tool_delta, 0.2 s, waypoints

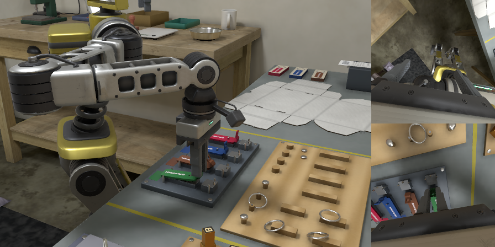R 27 406 726, 0 100 0, -45 0 -89, 14. L -139 155 1388, 0 100 0, 26 0 -96, 110. Base. Camera 457, 0 39 92, 100 0 0

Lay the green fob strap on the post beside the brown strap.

R500500506500500500495 L500500500
